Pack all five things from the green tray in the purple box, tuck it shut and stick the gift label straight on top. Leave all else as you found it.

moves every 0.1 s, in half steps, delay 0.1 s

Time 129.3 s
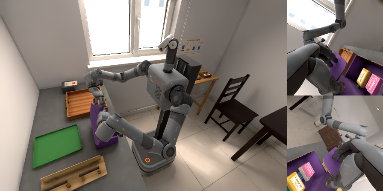C539 R438664416498587451569466436052t516512624i527581625m506581625r487540567e466664519 L454665383461587530505535406054t517487623i527416625m506419625r487460566e548672347

R494494504531512514500t501495500i501505500m500504500 L499496493469490486500t500504500i500499500m500496500
R495492502532508516500t500498500i500503500m500502500 L498494495467492485500
R494490499534502517500t500495500i500505500m500505500 L497492492465496485500t500505500i500498500m500496500
R492490498532498516500t500498500i500502500m500502500 L496492491467500485500t500503500i500499500
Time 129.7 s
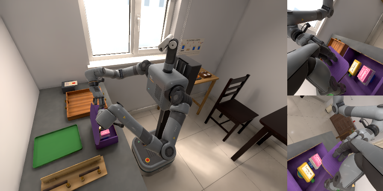C539 R436663417484595473567490426061t517508624i527586625m506586624r487540567e461656519 L454664381469595505515510402063t517492624i527413625m506412624r487460567e545665342

R487492500526490511500t500495500i500504500m500506500 L493496487473508486500t500505500i500495500m500496500
R483496503521482506500t500498500i500501500m500503500 L492498485480518486500t500503500i500497500
R480498503516474504500t500494500i500505500m500506500 L488500483486526488500t500506500i500495500m500496500
R479500503513470502500t500497500i500502500m500503500 L488502480489530490500t500504500i500498500m500499501e468464497
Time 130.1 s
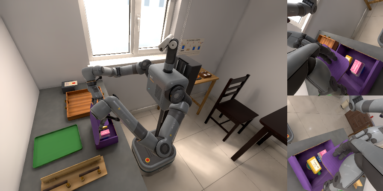C539 R433661418478597489574509433070t517504624i527589625m506592624r487540567e455648512 L453662378478597491506492401073t517496624i528409625m506406624r487460567e537656340

R479502503508468497500t500495500i500504500m500505500 L489506481496534491500t500504500i500497500m500498501e475458492
R478502504504468493500i500503500 L490508479504534493500m500500501e483456489
R478506504497468487500m500502501e491484478 L489510478510532494500m500502501e485456490
R480508503493472483500m500500501e491476487 L490512479514528494500t500501500m500504501e484468496
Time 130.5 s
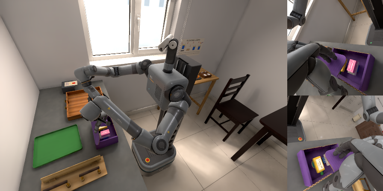C539 R429661419484598488588509453080t517499624i528594625m506598624r487540567e452644506 L451662374480598496481492402082t517501624i528406625m506400624r487460567e532647339

R487506503495484488500m500498500e494482495 L494510486512518495500m500506501
Rm500497500 Lm500507501
Rm500496500 Lm500508501
hold
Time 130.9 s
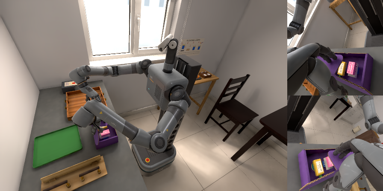C539 R427662420492598484593501462080t517499624i528594625m506597625r487540567e450641504 L450663372483598504470499405082t517502624i528406625m506402625r487460567e530643339

Lm500507500
hold
hold
R494506499496496487500m500501500 L498512495513502496500e499496497
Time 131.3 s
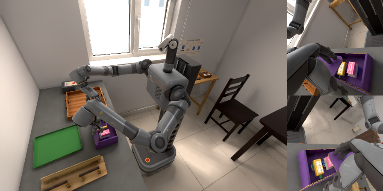C539 R427662420492598484593501462079t517499624i528594625m506595625r487540567e450641504 L450663372483598504470499404080t517502624i528406625m506405624r487460567e530643339

R490512502489494472500 L496518491527506491500e496494500
R487516503488494467500e499502488 L494520486532506489500e490498506
R487516504489496472500e496492494 L495520488530504489500e488506510
R493510505494504481500e500496504 L499516493520498492500
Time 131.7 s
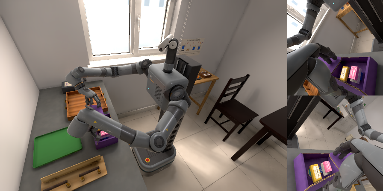C539 R426664420512597478592481466080t517499624i528595625m506595625r487540567e450642502 L450665371489597523468519407080t517502624i528405625m506405624r487460567e529642339

R501506503496514489500e504506518 L504512497511488496500
R507504504497524496500 L508508502505476498500
R512506504498530499500 L510510507503468499500
R513506502500534500500 L506508510500464500500
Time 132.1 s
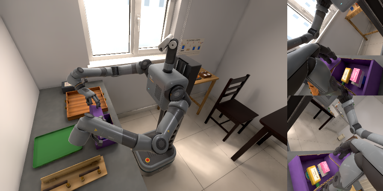C539 R427666421515595473586474456080t516498624i528595625m506595625r487540567e451643506 L451667370489595530479527406080t516502623i528405625m506405624r487460567e531645338

R511506501501536498500e520524548 L505508512500464500500m500504501e549530487
R512506499499536497500 L504508513503462499500t502499500
R513506496498536499500t503501500 L502508514503462499500
R516504495498534499500 L503506517503464499500t504498501
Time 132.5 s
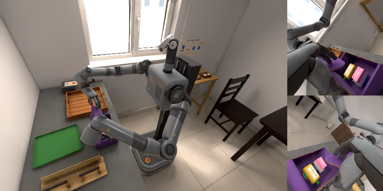C539 R429666420508595469571473435081t514497623i528595625m506595625r487540567e455647516 L452668373481595527504528404081t514503623i528405625m506405625r487460567e542650335

R516504495497530496500t504502501 L504506518504468500500
R517504493494526495500t504503501 L502506519508472502500t505497501
R519502489492522494500t504504501 L500504522510476503500m500500501
R518502487492518494500t504504501 L497504523511478501500t505496501
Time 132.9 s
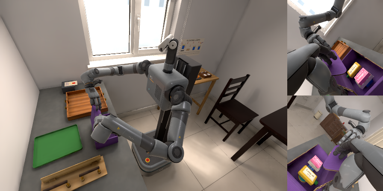C539 R432667419503594465555470422082t516496623i528595625m506595625r487540567e459650525 L453669376475593525523531408079t516503623i528405625m506409625r487460567e551654333

R516502486492514494500i500501500m500501500 L497502523511482501500t504497501i500498500m500496500
R514498485491510491500t503504501 L495500522513488500500m500495500
R513496484489506486500t503503501i500502500m500502500 L494498521517494497500t503498501i500498500m500494500
R508494488488502480500i500502500 L495496515522498496500m500495500
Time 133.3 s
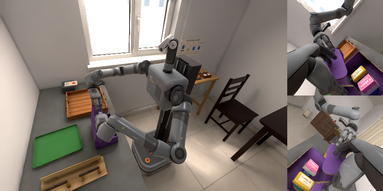C539 R435666416505591459546462420084t517496623i528595625m506596625r487540567e462652528 L453668381472591530532539414083t518504624i528404625m506405625r487460567e555657334

R504494493484500478500t502503501i500502500m500502500 L496496507526498497500t502498501i500499500m500496500
R497492496480504478500 L498494499531492500500i500499500
R493492501477512479500i500501500 L497492492534486504500i500499500m500499500
R492492503477520479500 L498492490533480506500t500497500m500501500
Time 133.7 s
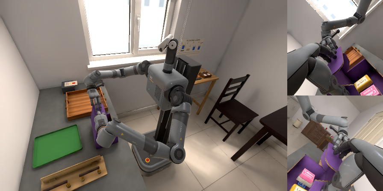C539 R436665415517584448536446424087t519494623i528598625m506598625r487540567e465657527 L452667382471584546535555424088t519505624i528402625m506400625r487460567e556661336

R491494504480524483500t500504501 L498492490529476506500
R492496503487526487500 L496494494520472501500
R491498500496530491500t500504501 L494498495511468496500
R490502497503536495500t500503501e517480542 L492498494504464496500t500497501e543488490
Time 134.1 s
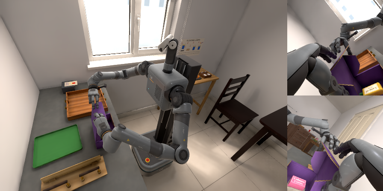C539 R433663415516575435515433427086t518495624i528598625m506598625r487540567e471663531 L451665380460575553547566442087t518505623i528402625m506401625r487460567e564667339

R491502495504542496500 L492500494503460495500
R490502497504540497500t499502501 L494500495502460496500
R492504498505538498500 L493500496500462496500
R492504498506534496500 L493500496500466491500t500499500
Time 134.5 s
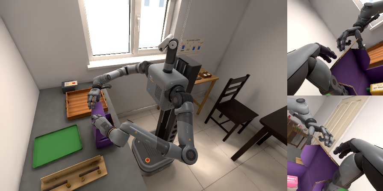C539 R430664415499577436492436424086t517496624i528598625m506598625r487540567e474656540 L449666378450577540564564458086t517504624i528402625m506401625r487460567e573663336

R494502495508530493500 L493502496502470487500
R492504494512530490500t501502500 L492504498503470486500
R491504495514530489500 L491504495500470482500t501500500
R491506495518522487500t502501499 L490504497499480479500
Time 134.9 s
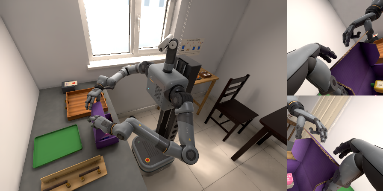C539 R428665414490583445468445423085t516496624i528598625m506598625r487540567e476660540 L447667376451583527580555476086t516504624i528402625m506401625r487460567e573665338

R492508494522508484500 L488508501499494475500
R496510491523492485500 L490512506498508472500
R502512492521482486500t502501500 L493512510497516474500
R512510495511480492500 L503510513500520487500
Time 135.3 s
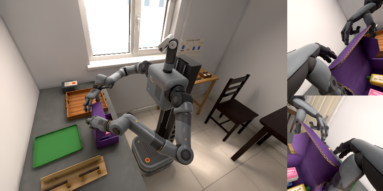C539 R428667413501591459465462414086t516496623i528598625m506598625r487540567e468654535 L446669377469591527588538473087t516505623i528402625m506401625r487460567e565660335

R518510500501478498500t502500501 L512510513503522499500t502499501
R522512505493480501500 L520512514504522506500
R524514506489482504500t502501501 L521514515504518509500
R525518508488484505500 L520518513504516511500
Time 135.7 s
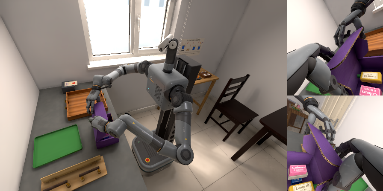C539 R433670414507590457479459411088t517494623i528598625m506598625r487540567e469653537 L449672380471590533582541460088t516506624i528402625m506401625r487460567e567659334

R521518508490486506500 L519520512503512513500t502498500
R519520507490490506500 L517520511500510513500
R520520505492492507500t501502500 L518518509498510513500
R520520505491490509500 L518520509499508511500
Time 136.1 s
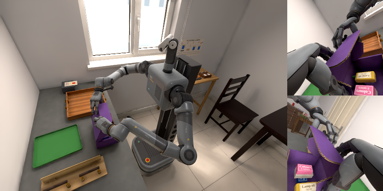C539 R436673415506587452488453413088t518494624i528599625m506598625r487540567e472655539 L452675382467587536575548454088t518506624i528401624m506401625r487460567e571661335

R517518506491490509500t501503500 L516520508499508511500
R515520505492490507500 L513520509498510513500i500502501
R515522505492490507500t500503501 L513522509499510511500t500498501
R515522505495488506500t499503501i500499500 L513524509500512509500
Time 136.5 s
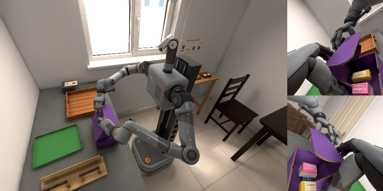C539 R440677416504585447497447415087t518495623i528599625m506598625r487540567e475657542 L456679384461584537567553449088t518506623i528401625m506401625r487460567e575663337

R513522505495488506500 L512522506498512508500t499497501
R512522504495488506500 L511522505499512506500i500502500
R510520503496488504500e505510498 L509522505499512506500t499498500i500501500r500500499
R505512503497492501500t499503501 L504514504500508504500t500499500i500499500
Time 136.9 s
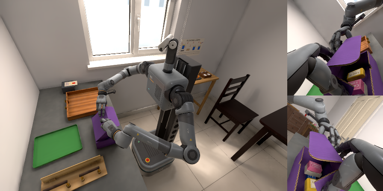C539 R443682417505583444507444418087t517495624i528599624m506598625r487540567e478660542 L459684386460582541559557443088t517506624i528401625m506401625r487460567e578666339

hold
Li500501500r500500499
L500500500
Rt500503500i500499501 L501500498t500497501i500502501m500501500
R501498507506506501500 L508496493496494496500t501493501i500504501m500504500r500500498
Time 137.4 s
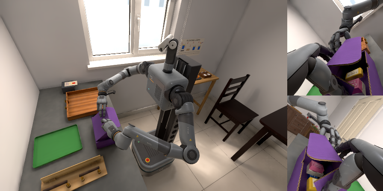C539 R443683418507582444509443418087t517495624i528599624m506598625r487540567e479661542 L459685386460582541557558441089t517506624i528400625m506401625r487460565e578667340

R503494517513512502500 L517492488491488491500r500500497
R509490518517518502500i500497500 L520490492487482487500i499505501
R513488513521522502500i500499500 L519488498484478483500i499505500m500502500r500500497
R514486507525522499500t500499500i500498500 L513486505483478480500t499496500i500504500m500502500r500499498
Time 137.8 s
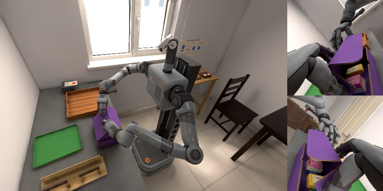C539 R444682421501587450503450413084t517497624i528598625m506598625r487540567e478655546 L462684384462587533565550443081t518501624i528402625m506405625r487460563e581662337

R511486501526522497500t500499500i500501500m500498500 L510484507484478478500t499503499i500498499m500501500r500500505
R506486501527522496500t500503500i500498500 L506486505485478477500t499504499i500499499m500498500
R508486502529524497500t500507501i500497500m500497500r500500498 L506486505486478475500t500503499i500500499m500499500
R507486504527524496500t500507501r500500497 L507486504488476476500i500502500m500499500
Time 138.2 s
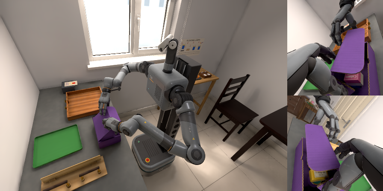C539 R446679422496595468487468406083t517497624i528598625m506597625r487540567e476652546 L465681384473595516581532451080t517501624i528403625m506406625r487460566e579659334

R504486504528524494500t500505500i500497500m500497500 L508486502488474476500i500502501
R504488506526524493500t500503500i500497501r500500498 L506488501490474475500t500499500i500502501m500501500
R504488506524526492500t500502500i500497501m500498500 L505488498492474476500t500497500i500501500m500503500
R503490508522528491500t500502500i500496500m500497500 L506490496493474478500t500495501i500502500m500502500r500500499
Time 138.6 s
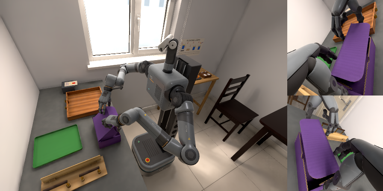C539 R447676424496599489468488406073t517505624i528595625m506594625r487540564e470652540 L467678384489599504593511466080t517501623i528405625m506405625r487460567e571658333

R500490509521530490500t500502500 L506490496495472479500t500490501i500505500m500504500r500500498
R501494507514528494500 L504494497497472485500t500489501i500506501m500504500r500500497
R501498503509526496500t500503500i500497500m500498500 L500496500498474490500t500501500i500501500m500502500r500500501
R503498499506528496500i500497500m500498500 L500498504499472493500t500503499
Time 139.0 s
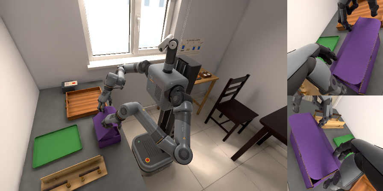C539 R448674426501600503448503415068t517507625i528592625m506591625r487540563e465651533 L468676383504600500599496486067t517492624i528409625m506409625r487460565e563656333

R503498495504530497500m500498500 L499498506500470496500t500498500i500502500m500503500r500500501
R505500491504530497500t500503499i500497500m500498500 L497498510500470496500t500494500i500504500m500504500r500500498
R507500490503528499500i500497500m500498500 L497500510499472497500t500500499i500501500m500502500r500500501
R506500492501516498500t502504499i500497500m500497499 L498500508500482500500t501498500i500503500m500504500r500500501
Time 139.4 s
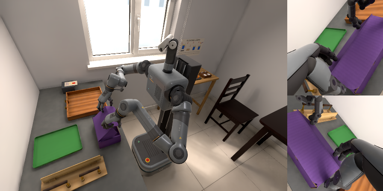C539 R448674425505600505431507428064t516509624i527590625m506589625r487540563e462652528 L468676384508600501599492508064t516492624i527411625m506412625r487460566e557658334

Rt501504500i500495500m500496500 Lt501503500i500504500m500503500
R500500500500500500500t500505500i500495500m500495500
Ri500495500m500496500 L499500502t502496500i500501500m500502500
Rt500505500i500495500m500496500 Lt502492500m500503500r500500499
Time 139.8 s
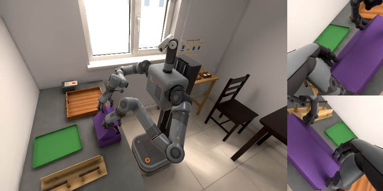C539 R449674424506600505426508434056t517513624i527587625m506585624r487540563e461653525 L468676385508600501598492516063t515495624i527415625m506416625r487460567e555658335

R504504497496496504500i500494500m500497500 L497502505499504506500i500501500r500500498
R505506494489492512500t500504500i500494500m500497500r500501499 L496504512499510515500t501493500i500502500m500503500r500500497
R508508493484488519500t500504500i500494500m500497500r500501498 L496508512497512523500t501500500m500498500r500500501
R508510493478486520500m500497500r500500497 L497512510496512529500
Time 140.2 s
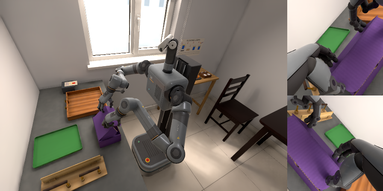C539 R449675423499600500428500431046t517518624i527582625m506580624r487541562e464654529 L467676387501600500599499511055t517489624i527416625m506419625r487460564e559660335

R507514490476486521500r500500498e552546535 L498512508498512535500e565510499
R506514492473484522500i500498500m500498500e579578526 L498514504500514536500
R501512494477480520500t500501500r500500501e574560531 L496512503500520531500
R496510494481476515500r500500502 L495510502501526525500
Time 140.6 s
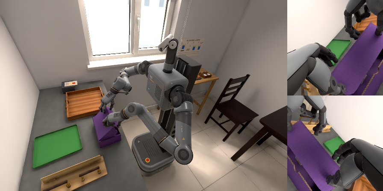C539 R450677421486598483437479426042t517519624i526579625m506577624r487541560e474663534 L466678388479598500598521502059t517491624i527416625m506416625r487460567e569661335

R492510494483472512500t500500499 L491510500502530519500t500499500
R490512493484468510500r500500502 L490512497503532517500
R492512494485468508500r500500502 L490510497504532518500t500498500
R494510495486468506500m500501500 L492510498505530516500
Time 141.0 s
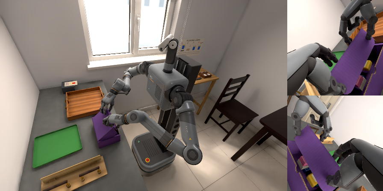C539 R449678419482593468456463418043t517518623i526578625m506577624r487541562e481663542 L464680389465593507592536482059t517492624i527416625m506416625r487460567e579658334

R493510496489472504500t499500500r500500502 L494508499505526512500
R495510497493480501500 L496508500504520506500
R500514500495484502500 L499512502503516504500t499497500
R505520503495484502500 L505518503503514504500
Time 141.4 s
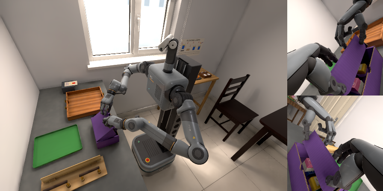C539 R449680418487590458474456414045t518517623i526579625m506577624r487541565e480656547 L463682389459590517583544466059t517492624i527416625m506416625r487460567e582651331

R510524503496484500500 L508522506503514504500
R512524504498486499500 L508522506501514503500
R509524505503490499500 L509520505500512500500t499497500
R509522505505494498500 L510518503497506496500
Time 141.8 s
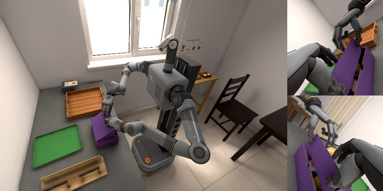C539 R451684419491588453483453414046t518516623i527580625m506578624r487541565e479652549 L464686390459588523578547458059t517491624i527416625m506416625r487460567e582647330

R512518504512498499500t499502500r500499501 L509516505494502490500
R513516505517500497500 L511516505492498485500
R511512501524502497500 L508510506488496480500
R508508502532504494500 L505506507484496474500
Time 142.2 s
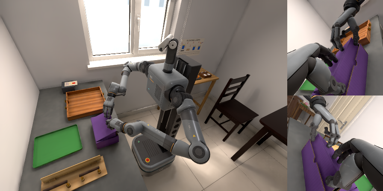C539 R453688420493591460484459410046t517516623i527581625m506578624r487540566e478650548 L467690391465592520580540455058t517490624i527416625m506416625r487460567e581645329

R508502502535504493500t500493500i500503500m500506500 L504502506484494469500i500500499
R506500501535506493500t500495500i500501500m500504500r500500501 L504500506483492467500t500501500
R506502501535506493500t500493500i500504500m500505500 L506500505483494467500
R504502502527504496500 L505502503488496476500t501502500
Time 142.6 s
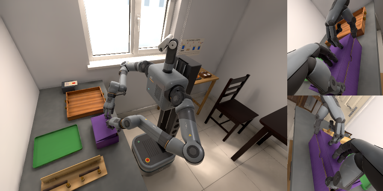C539 R455689421496599483479483404052t517513623i527582625m506581624r487540566e470648542 L468691392485599508588517456056t516489624i527416624m506416625r487460567e571643327

R502500501513502497500 Li500501501
hold
hold
Ri500499500
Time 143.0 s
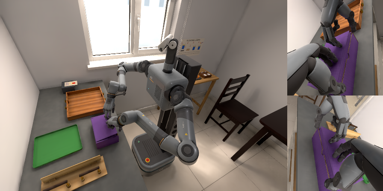C539 R455690421499600495476495403058t517510623i527585625m506584624r487540567e466648538 L469691392496600502590505457058t517490624i527415625m506416625r487460567e566642327

R500502500503500499500 L500502500499500497500
R501506498518496496500 L500508500492502485500i500502500
R502512496533494492500 L502514501484506469500
R501514498535494493500 L502518501483506467500
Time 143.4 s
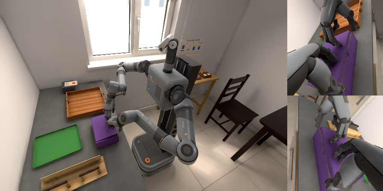C539 R456690422501600504478504403058t517509623i527584625m506584624r487540567e462647532 L470692392503600498590497456058t517490624i527415625m506416625r487460567e559641327

R500514500528494494500 L502518501486504475500
R502508501517496497500 L502510501492502485500
R504502502507500499500
R502502501 L504506500
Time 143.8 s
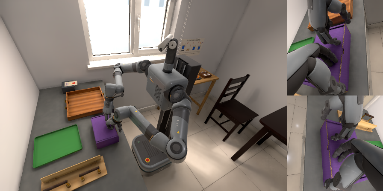C539 R456693422504598521481521404058t517509623i527584625m506584624r487540567e459646526 L470694392518598490587480454058t517491624i527416625m506416624r487460567e552641328

hold
R500500500 L503504499
R497480501 L501486498500502500500i500500499
R494454504497502501500t500503500i500498500m500498500 L498466495500504500500t500498500i500502500m500502500
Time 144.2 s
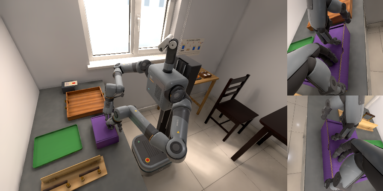C539 R456692422504597522481522404058t517509623i527584625m506584624r487540567e458646525 L471694392519598490586479454058t517491624i527417625m506416625r487460567e552641328

R474434516494504504500t500506500i500495500m500495500 L486458479503510504500t500492500i499507500m500508500
R452428532490508506500 L476466468505516507500t500498500i500503500m500505500
R434438545487510507500t500505500i500495500m500495500 L469476460506518510500t500491499i500505499m500504499r500500499
R424454553487510509500t500504500i500495500m500495500 L466486456508520511500t500499500i500502500m500502500r500500501
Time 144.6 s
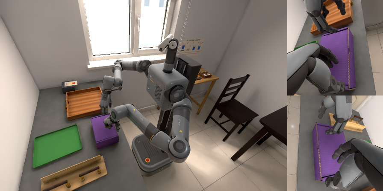C539 R449678427502599516476516404049t517514623i527580625m506579624r487540567e459640531 L467686387514599491583483446048t517486624i526421625m506422625r487460567e553637327

R418472559487510509500t500504500 L467490454509520509500t500496500i500504500m500505500r500500501
R416484563487512509500t500507499i500496499m500497499r500500499 L468490452509520509500t500497500i500504500r500500501
R416492567488512510500t500500501i500499500m500499500r500501500 L469490455506520510500t500496500i500504500
R419498571487512512500t500503500i500497500m500498500 L468490457506520510500t500490499i500505500m500505499r500500498
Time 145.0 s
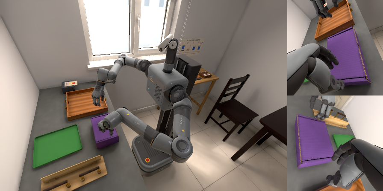C539 R431673440496600506468504405038t517520623i526574624m506574624r487540566e466631544 L460684377506600496574493433039t517481623i526426624m506426624r487460567e555635326

R423502573487512512500t500498501i500501501m500501501r500500501 L471490460507518508500t499500500i500500501m500501500r500500499
R424504574487514512500t500499500i500501500e542452537 L478494469505514507500t500495500i500502500m500503500
R426506575488514514500 L487496482502508505500t500503501i500499500m500498501
R430506576487514516500
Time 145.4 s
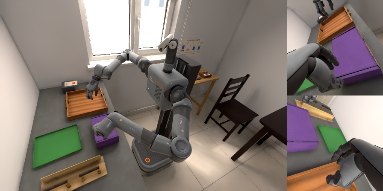C539 R411673457486599496458490410040t517519624i526575625m506575625r487540567e478619555 L454682370500600500565500424031t517476623i526429625m506429624r487460566e553635327

R432506580488514514500
R432506582490516515500 L502500501t500501500
R433506583489518517500
R436506582489518517500
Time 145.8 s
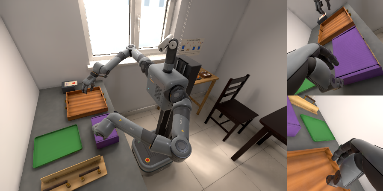C539 R398674472475596490451479415040t517518624i526575625m506575625r487540567e483612558 L454682370499600500565500424035t517479624i526428625m506427625r487460566e553635327

R438506583491518518500
R439506585491520518500
R440506584491520518500
R440508584491522518500
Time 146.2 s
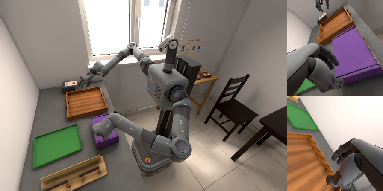C539 R384675490461591488443466425040t517518624i526575625m506575625r487540567e486608559 L454682369499600500565500424035t517479624i526428625m506427625r487460566e554635327

R440508586491524518500
R440508591491526518500
R440510586492526516500
R440514584494528517500
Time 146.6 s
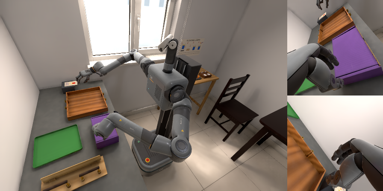C539 R370676509448585489436453439040t517518624i526575625m506575625r487540567e490624563 L454682370500600500565500424035t517479624i526428625m506427625r487460566e554635327

R438518578493528519500
R437526576494528517500
R439536563495528518500
R442544547496528516500
